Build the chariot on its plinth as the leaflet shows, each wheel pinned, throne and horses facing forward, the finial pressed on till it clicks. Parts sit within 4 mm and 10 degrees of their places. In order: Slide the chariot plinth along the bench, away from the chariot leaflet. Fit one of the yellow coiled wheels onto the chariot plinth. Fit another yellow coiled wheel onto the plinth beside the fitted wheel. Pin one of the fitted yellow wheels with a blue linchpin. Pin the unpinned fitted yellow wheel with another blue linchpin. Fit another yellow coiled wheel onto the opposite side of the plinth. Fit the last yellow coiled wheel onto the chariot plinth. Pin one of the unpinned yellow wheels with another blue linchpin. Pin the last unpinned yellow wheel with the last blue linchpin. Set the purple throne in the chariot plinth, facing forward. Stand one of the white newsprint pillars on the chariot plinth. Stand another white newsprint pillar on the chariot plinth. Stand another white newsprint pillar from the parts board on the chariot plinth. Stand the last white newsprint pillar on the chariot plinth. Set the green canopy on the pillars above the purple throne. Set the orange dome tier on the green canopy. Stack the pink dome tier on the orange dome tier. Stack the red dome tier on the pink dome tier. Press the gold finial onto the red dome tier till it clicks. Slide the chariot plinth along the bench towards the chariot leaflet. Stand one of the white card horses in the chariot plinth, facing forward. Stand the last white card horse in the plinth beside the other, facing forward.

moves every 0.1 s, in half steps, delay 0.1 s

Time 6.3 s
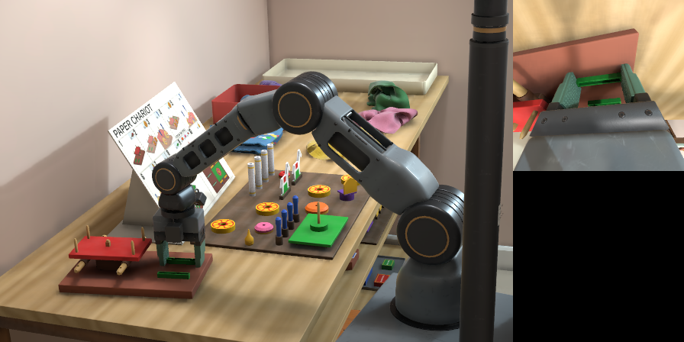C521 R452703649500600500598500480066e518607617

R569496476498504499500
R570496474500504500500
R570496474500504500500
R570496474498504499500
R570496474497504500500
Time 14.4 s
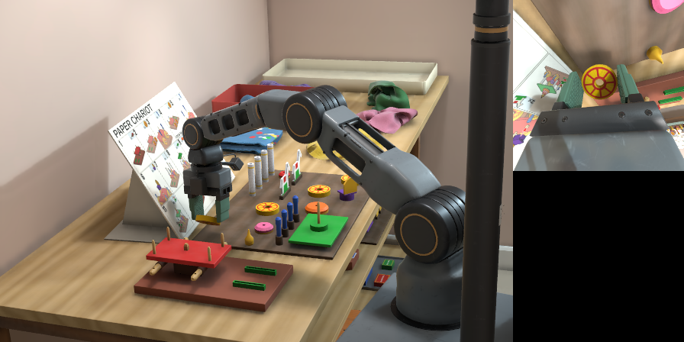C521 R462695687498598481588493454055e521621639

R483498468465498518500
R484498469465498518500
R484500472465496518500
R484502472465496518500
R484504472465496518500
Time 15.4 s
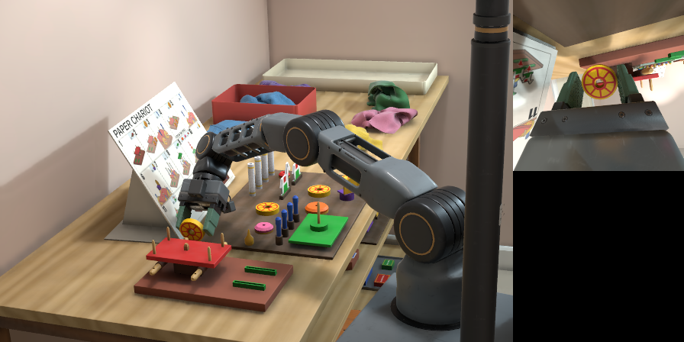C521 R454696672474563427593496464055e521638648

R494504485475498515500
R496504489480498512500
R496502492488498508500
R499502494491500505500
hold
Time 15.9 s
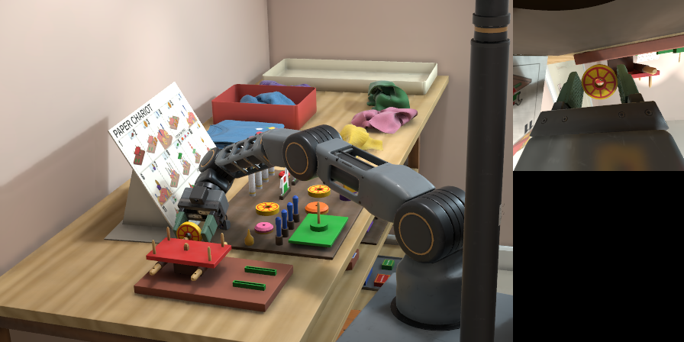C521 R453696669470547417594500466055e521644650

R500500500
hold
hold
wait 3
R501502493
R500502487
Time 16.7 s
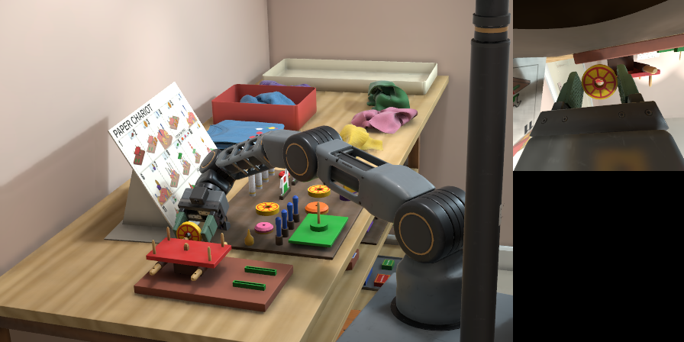C521 R453696669470547417594500465055e521644650

R499502486
R497500487
R496500489
R496500489
R496500489
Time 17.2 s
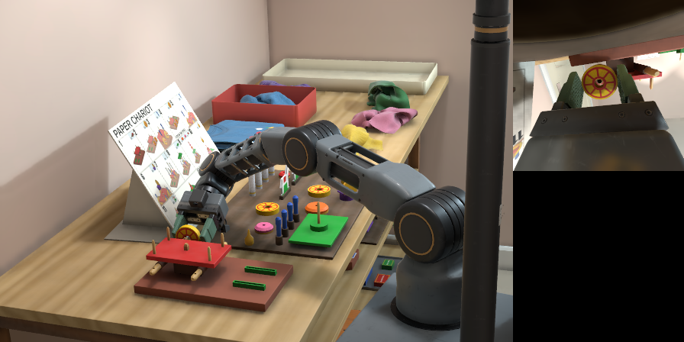C521 R452697665470547417594500465055e520641648

R494500485
R492500478
R490500474
R492500475
R492500481
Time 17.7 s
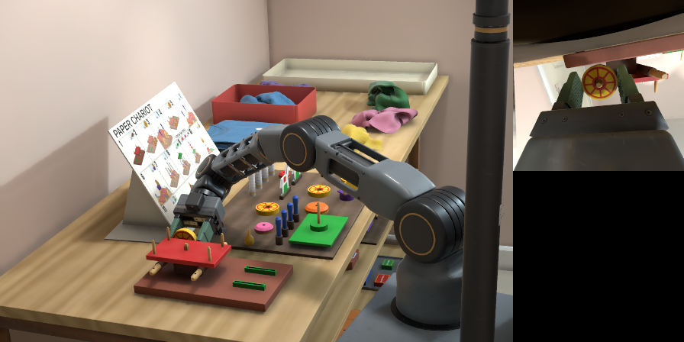C521 R451697660470547417594500465055e519637646

R496500489
R498500496
hold
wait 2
R500500500500500500511
hold
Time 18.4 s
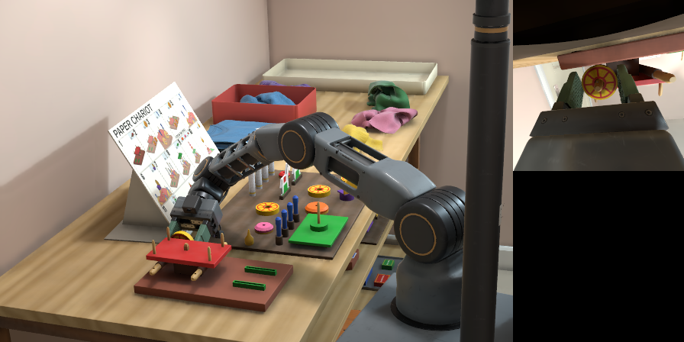C521 R450697658470547417594500465055e518636645

hold
hold
hold
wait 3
R504486511
R508474522
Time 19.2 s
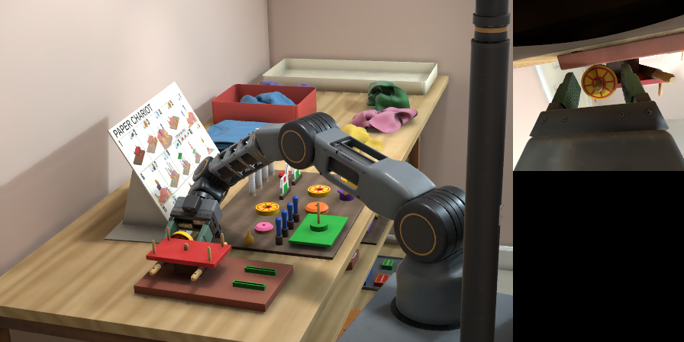C521 R450697658470547417594500466066e519636645

R513462531502500501500
R516462534506496502508
R517472532515490504500
R521488528523484506500
R527498527529478508500
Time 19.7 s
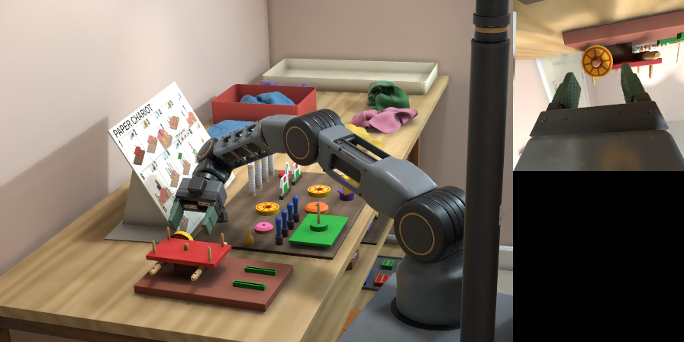C521 R454689667472552419595505470074e521634647

R533502532531476510500
R538506536529476508500
R542508540529476506500
R544508544529476506500
R545506547529474506500
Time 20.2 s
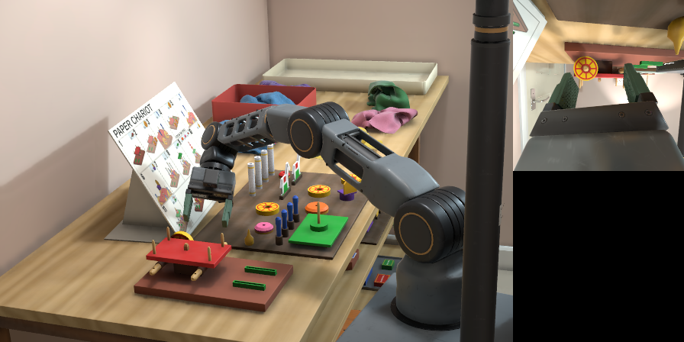C521 R463690676484571431598517494074e524630648

R546508548527472504500
R546508548527472504500
R548506549526472503500
R549502550526472500500
R548502552526472500500
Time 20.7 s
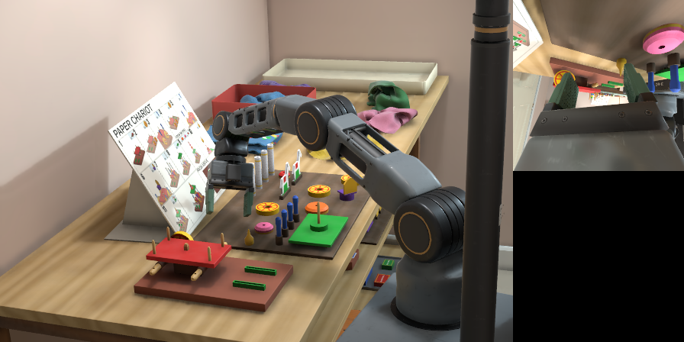C521 R476692689496585448595519524074e528628649

R548500552524470499500
R548496552525468497500
R549494553524468496500
R551492552522468495500
R549492553521468494500
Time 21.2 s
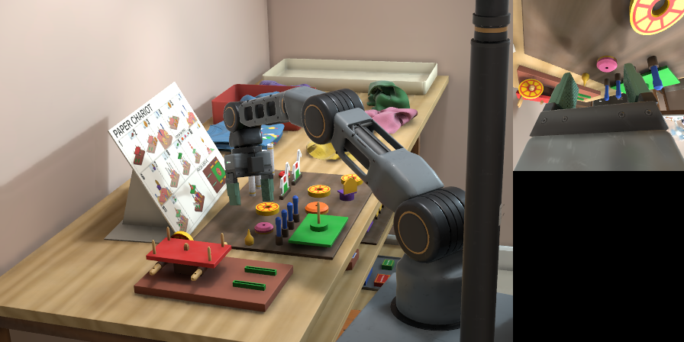C521 R489691703508595469584510553074e531625650

R549488553521468494500
R551484555519468492500
R552482553519468490500
R552482553517468488500
R552480553516466487500
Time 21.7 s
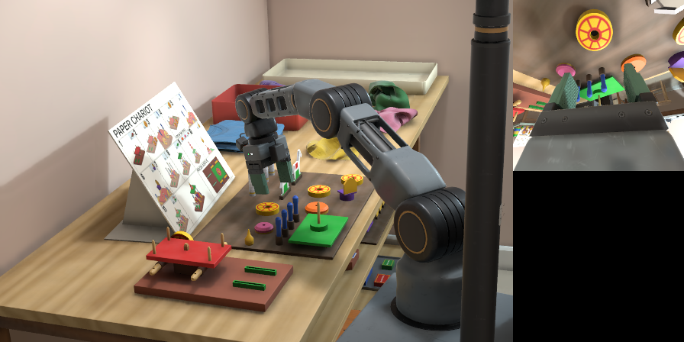C521 R502687718521597491565493576074e535623651

R554480554514466486500
R555480553513466485500
R556480551511466483500
R556480548508468481500
R555482547508468481500
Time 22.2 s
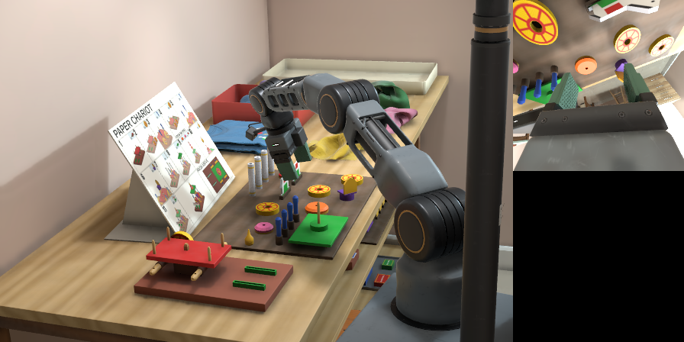C521 R517682732534594511536477590074e539622653

R553486546506466479500
R553488543504468480500
R550494540501468477500
R548498536501468477500
R545502534501468477500
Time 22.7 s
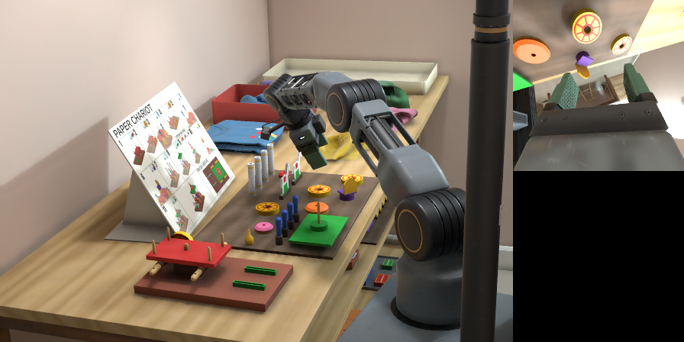C521 R531679744546585526502470595074e543622655

R541504529501470477500
R538512526499470476500
R537514525499470476500
R535518523498470477500
R534520522496470476500
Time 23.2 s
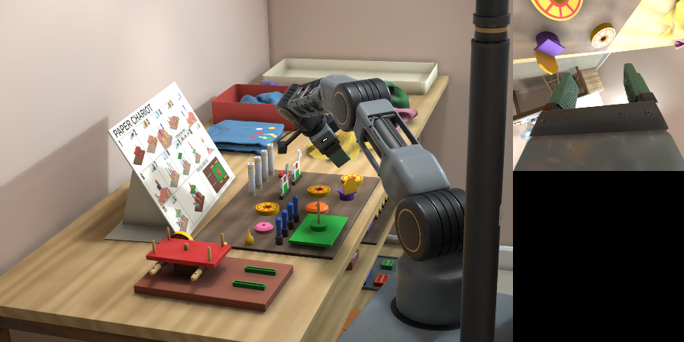C521 R542682751554575539469474592074e546622656

R535524526495470475500
R533526532495472475500
R528526538495474475500
R521524538493478477500
R515520533494484479500
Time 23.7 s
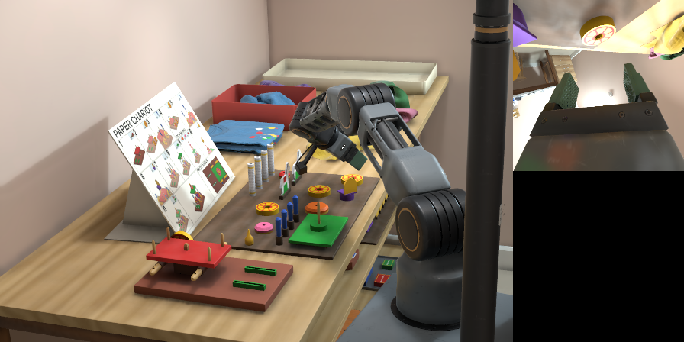C521 R550688760558565550442489581074e547629660

R508514528494488482500
R505508519497492487500
R503506513499496492500
hold
hold
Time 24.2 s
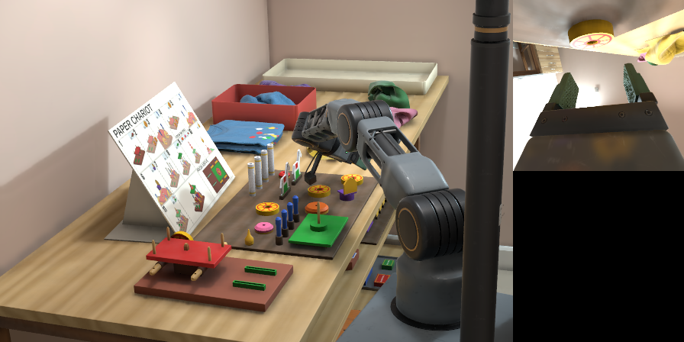C521 R552691765561559552435500576074e547636662

hold
hold
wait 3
R498514499500498500500
R498528499
R497538500
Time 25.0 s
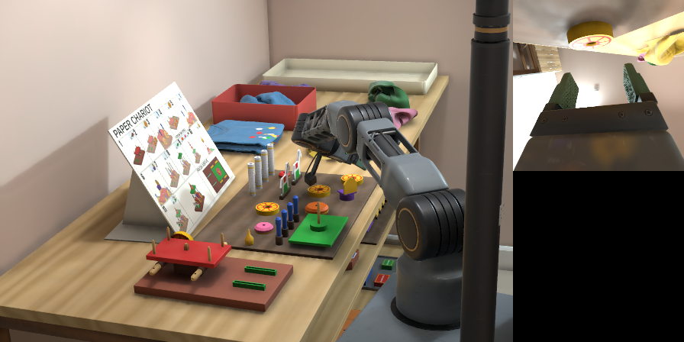C521 R552693765561559553435500576074e547637662

R499538502498500499500
R500534500
R500524500
R500512500
hold
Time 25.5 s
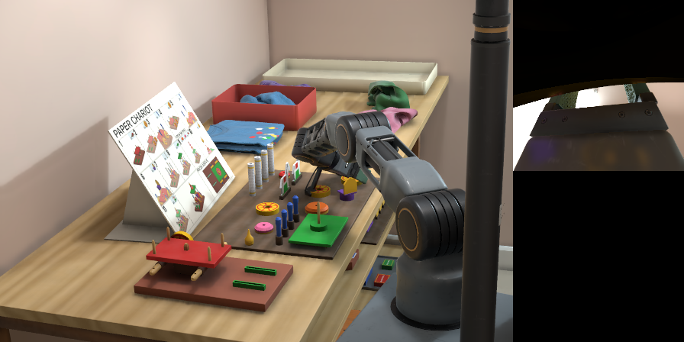C521 R551701765561559553435500576074e547642664

hold
R500500500500500500478
hold
hold
hold
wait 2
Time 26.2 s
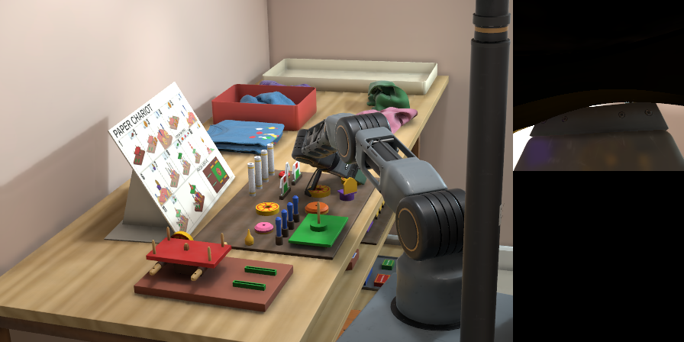C521 R551702765561559553435500576056e547642664

hold
R501500498500500500495
hold
R500500500
hold
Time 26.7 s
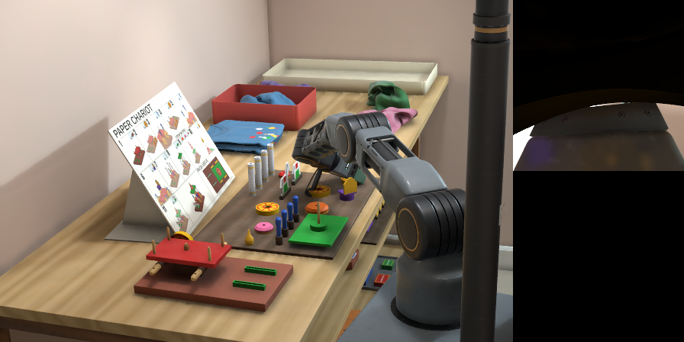C521 R552702765561559553435500576055e547642664

hold
hold
R500488500
R498474499
R497456495498498506500
R490444487495496509500
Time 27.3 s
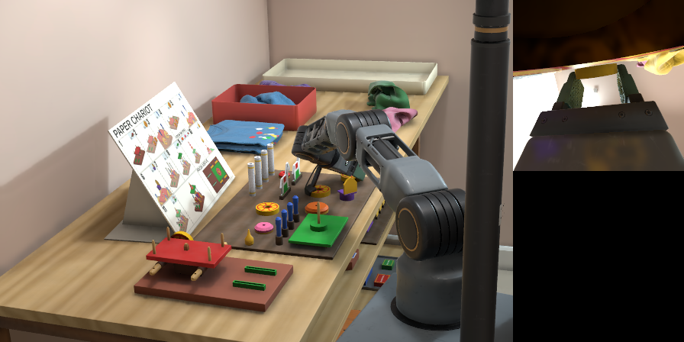C521 R551697765560560553434500575055e547638663

R476436470490494512500
R455436453486492517500
R437440441481492520500
R425448436477494522500
R415466433471494523500
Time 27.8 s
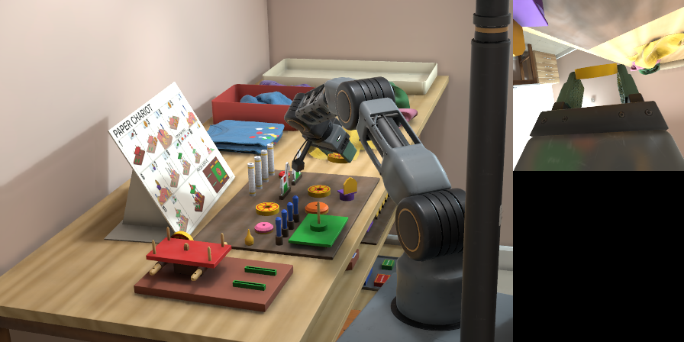C521 R538681753546575547429499571055e546619654

R416486429468494523500
R419502426468492523500
R420512424468490523500
R424518422468490523500
R427518422469488522500
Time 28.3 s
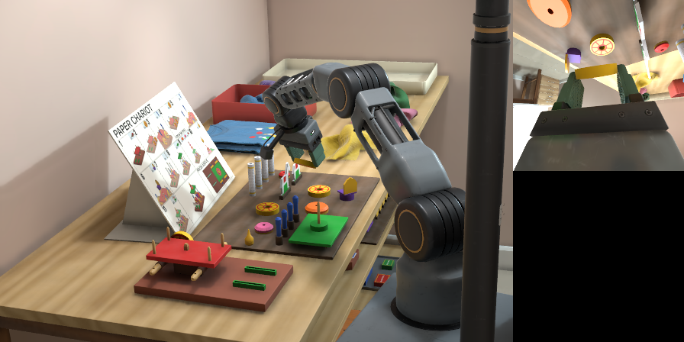C521 R517681733526593526424503565055e542612647

R429516419469488522500
R432518416468488520500
R436516411467488522500
R441512408467488522500
R445506403468488520500
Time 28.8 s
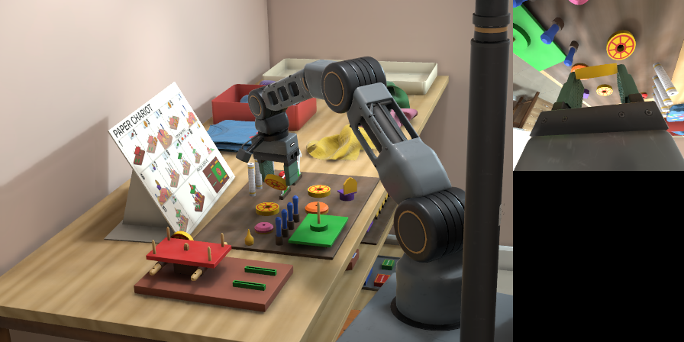C521 R500684710506600500416505554055e540607641

R446504402468488520500
R446502399468488520500
R449502399466488519500
R449510399466488519500
R450524400466488519500
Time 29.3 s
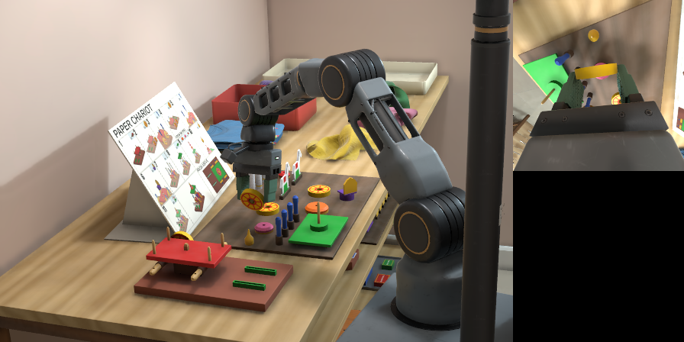C521 R486685683490595471410504543055e538603635

R455538409468490517500
R461548422472492516500
R468548441476492514500
R476538457480494512500
R484528472485496509500
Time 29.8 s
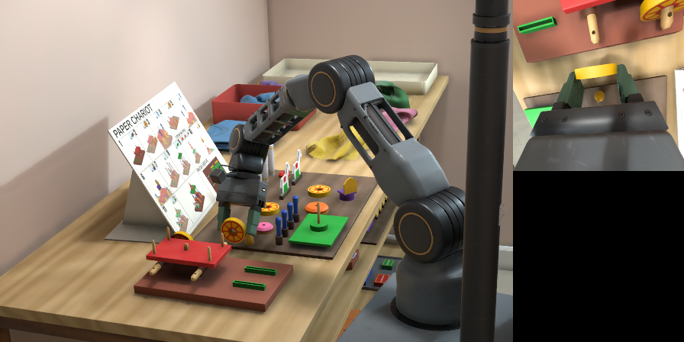C521 R477696665481584448406501535055e532607636

R490518484491498505500
R495508493
hold
R501500498
hold
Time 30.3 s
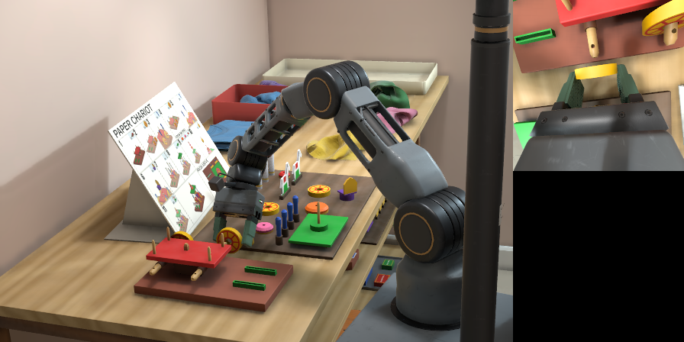C521 R475698662480581445406500535055e531609637

R500500500
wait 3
R497498495
R490498490
R492498488
R495498491
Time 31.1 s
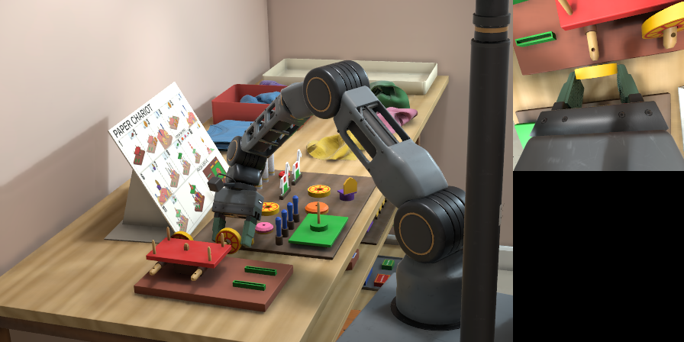C521 R474698661480581445406500535055e531608636

R496498489
R496500489
R494500488
R494500485
R494500479
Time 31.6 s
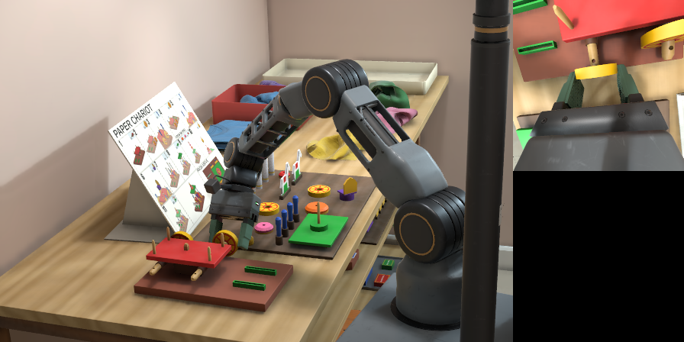C521 R473698658480581445406500534055e530607634

R492500475
R491500477
R492500481
hold
R500500497
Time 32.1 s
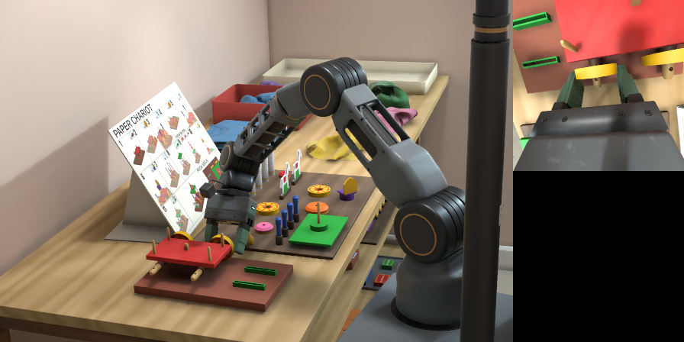C521 R471698652480581445406500535055e530606632

hold
hold
hold
R500500500500500500511
hold
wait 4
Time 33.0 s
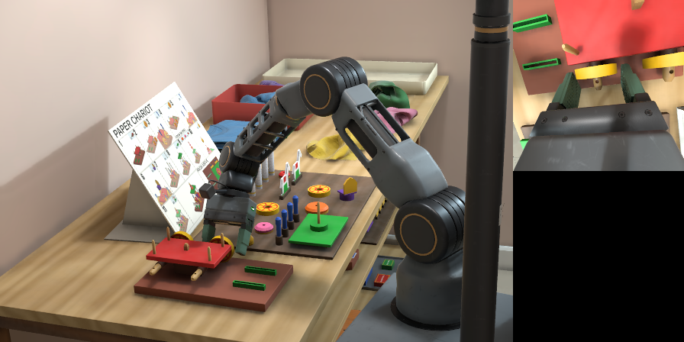C521 R471698652480581445406500535066e530606632

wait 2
R501486506
R504470511
R508456519
R511450527501500498495
R523450545510500498500
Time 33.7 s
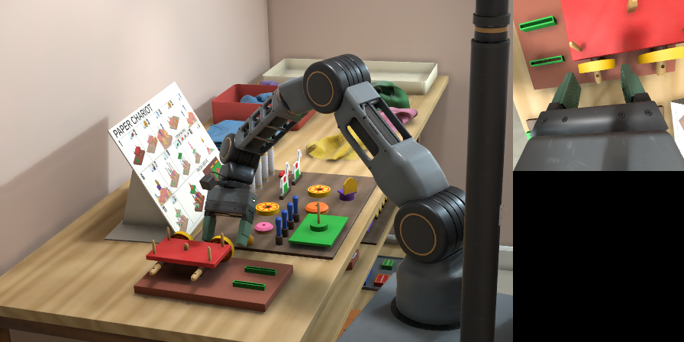C521 R472691655480581445406500535066e532603631

R540460561518500497500
R553470577522500495500
R559480582521500494500
R564490583521500494495
R569496583522500492500
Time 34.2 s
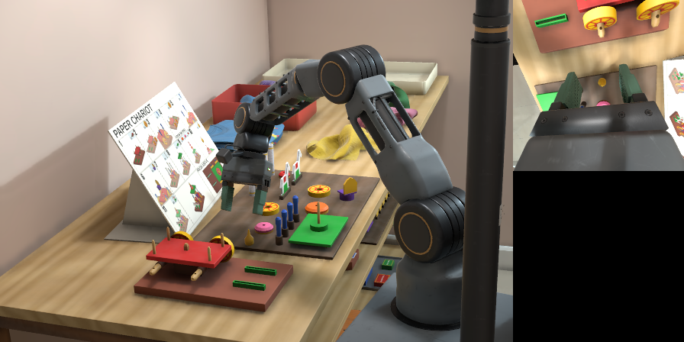C521 R484682674483590459406498535057e540600633

R571500581523500491495
R569502580522498489500
R566504574519498490495
R561506568518498491500
R551506555516500493495
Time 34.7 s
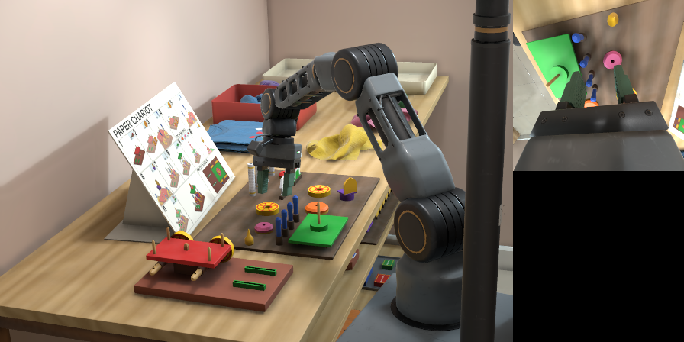C521 R503683695491597476406499534046e546601638

R541504544515500494500
R527502533512498494495
R518502522508498496500
R510502510504500498495
hold
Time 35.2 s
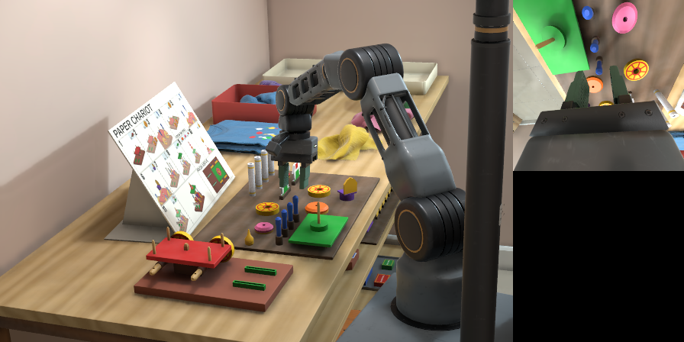C521 R511683704495599487405500533032e548602640

R500500500500500500497
hold
hold
hold
hold
R496512499
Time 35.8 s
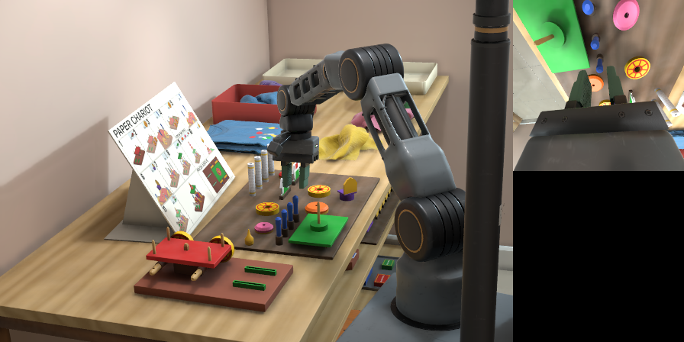C521 R511684704495599487406500533028e548602640

R494526498498502499500
R497538497
R500540500
R500534500
R500524500
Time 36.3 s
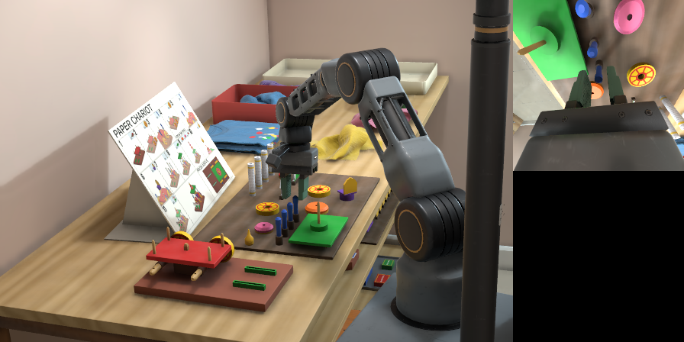C521 R510692704496599486406500534028e546605642

R500512500
R500504500
hold
R500498500500500500482
hold
R500500500
hold
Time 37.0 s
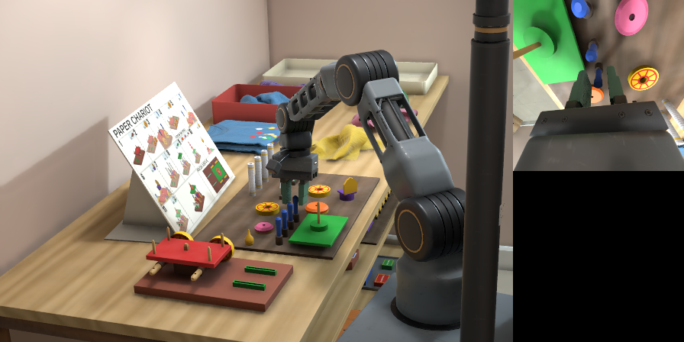C521 R510694704495599486406500534023e546605643

hold
R500500500500500500497
hold
R500500500500500500497
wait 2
R500488500
R500474500
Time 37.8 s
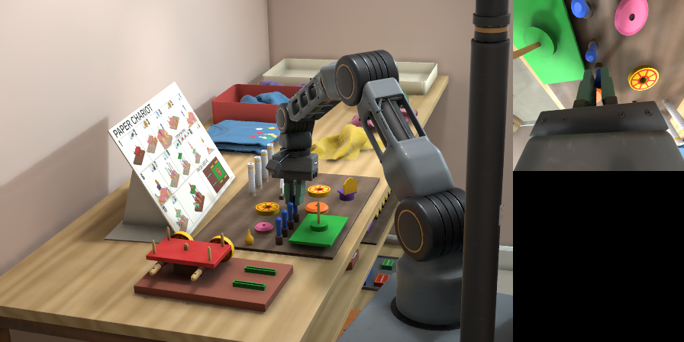C521 R510693704495599486406500534012e546605643

R500460500
R494454498
R466462491503502500500
R434474480
R411486466
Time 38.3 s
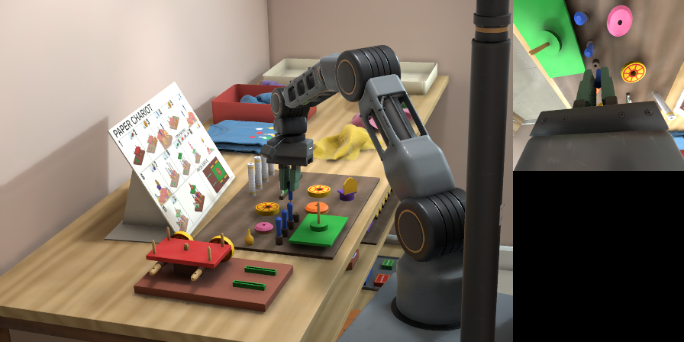C521 R504683702495599488406500534012e544603639

R405494456
R404498447
R405498443
R408496438
R411494432
